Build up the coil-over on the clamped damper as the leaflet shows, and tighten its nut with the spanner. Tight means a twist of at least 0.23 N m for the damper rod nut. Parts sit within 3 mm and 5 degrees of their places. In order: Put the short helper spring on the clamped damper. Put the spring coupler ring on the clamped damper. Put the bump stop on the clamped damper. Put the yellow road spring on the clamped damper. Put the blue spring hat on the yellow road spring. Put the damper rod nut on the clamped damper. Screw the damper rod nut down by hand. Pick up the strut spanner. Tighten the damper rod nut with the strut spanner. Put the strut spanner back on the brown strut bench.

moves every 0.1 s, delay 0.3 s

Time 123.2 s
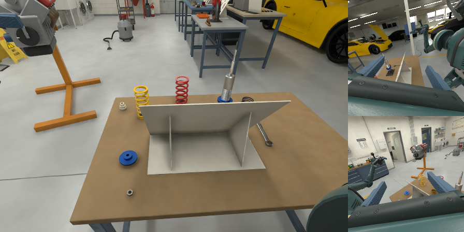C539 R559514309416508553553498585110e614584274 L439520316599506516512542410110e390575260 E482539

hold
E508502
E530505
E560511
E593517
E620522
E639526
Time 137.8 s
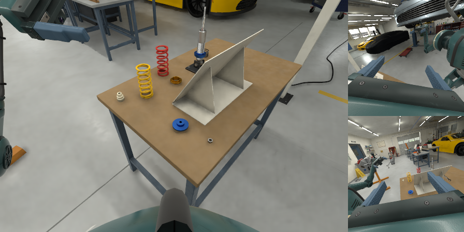C545 R582512287437508577577498563110e624582238 L470518331598506484482542411110e406573293 E500545

B503539467
B503539466
B503539466
B503539466
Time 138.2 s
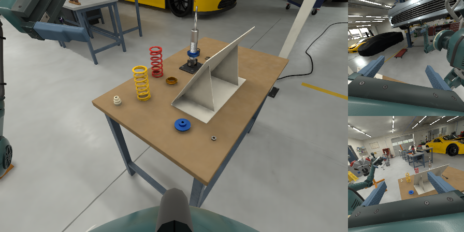C545 R582512287437508577577498563110e624582238 L470518331598506484482542411110e406573293 E500545

B503539466
B503539466
B502538467
B502537468
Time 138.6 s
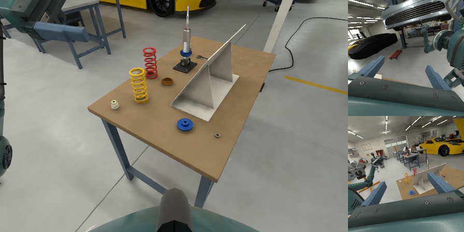C545 R582512287437508577577498563110e624582239 L470518331598506484482542411110e406573293 E500545

B503536468
B503536468
B503535470
B502533472
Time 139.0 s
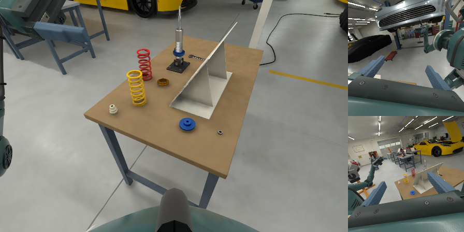C545 R582512287437508577577498563110e622582237 L470517331598506484482542411110e405573295 E500545

B502531473
B502529474
B502527476
B502526478
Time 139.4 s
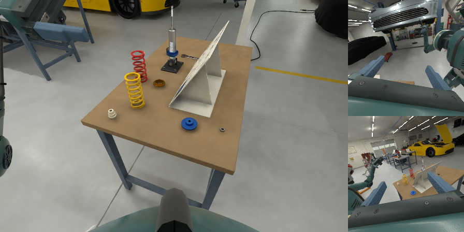C545 R582512287437508577577498563110e622582237 L470518331598506484482542411110e405573295 E500545

B501524479
B501521481
B501518484
B501516486
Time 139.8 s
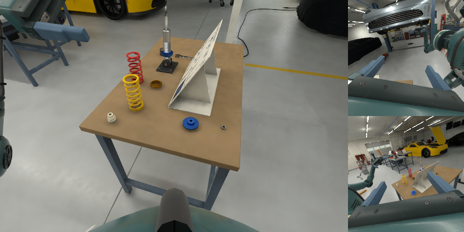C545 R582512287437508577577498563110e623582238 L470518331598506484482542411110e406573294 E500545

B501514488
B501511490
B500508493
B500506495
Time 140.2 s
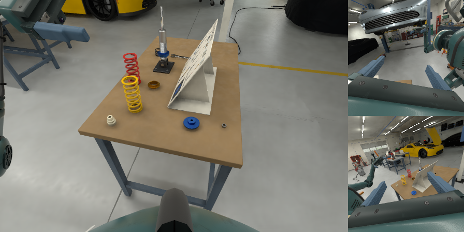C545 R582512287437508577577498563110e623582238 L470518331598506484482542411110e406573294 E500545

hold
hold
B500501500
B500502499
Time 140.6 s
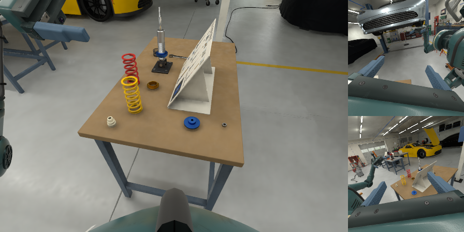C545 R582512287437508577577498563110e622582237 L470518331598506484482542411110e405573295 E500545

B500503498
B500504497
B500506496
B501507495
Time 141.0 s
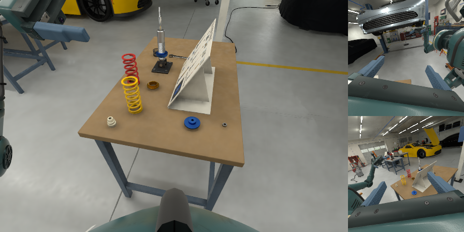C545 R582512287437508577577498564110e622582237 L470518331598506484483542411110e405573295 E500545

B501507495
B500508495
B500509494
B501511493
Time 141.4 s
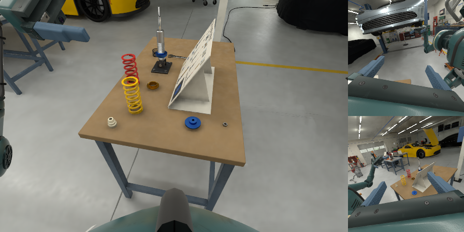C545 R582512287437508577577498564110e623582237 L470518331598506484483542411110e406573294 E500545

B501512492
B501512491
B500513491
B500514490
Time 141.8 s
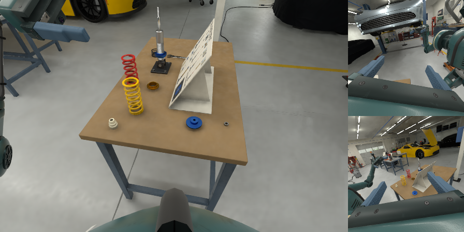C545 R582512287437508577577498563110e623582237 L470518331598506484482542411110e406573294 E500545

B501515490
B501516489
B501518488
B501519487
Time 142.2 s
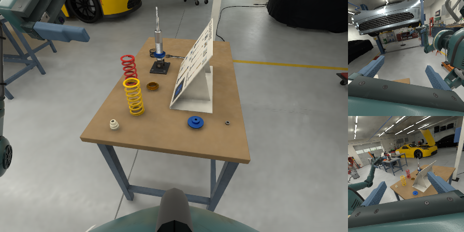C545 R582512287437508577577498563110e623582238 L470518331598506484482542411110e406573294 E500545

B501519487
B501519487
B501521486
B502522485
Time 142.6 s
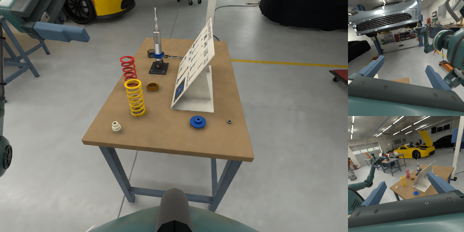C545 R582512287437508577577498563110e623582238 L470518331598506484482542411110e406573294 E500545

B502523484
B501523484
B501524484
B501525483
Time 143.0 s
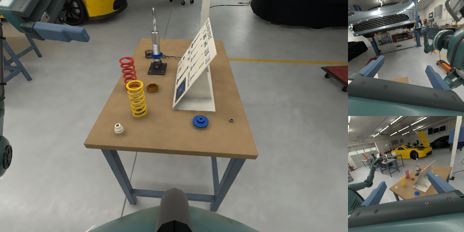C545 R582512287437508577577498563110e623582238 L470518331598506484483542411110e406573294 E500545

B502526482
B502527482
B502528481
B502529481
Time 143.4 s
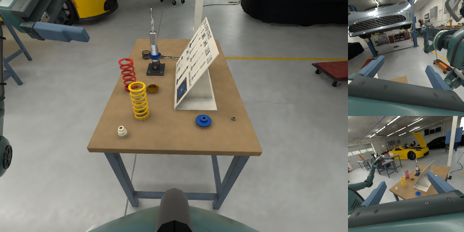C545 R582512287437508577577498563110e624582238 L470518331598506484482542411110e406573294 E500545

B502529480
B502530480
B502530479
B502531479
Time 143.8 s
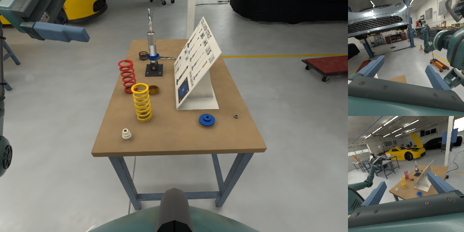C545 R582512287437508577577498563110e624582238 L470518331598506484482542411110e406573294 E500545

B502532478
B502532478
B502533477
B502534477
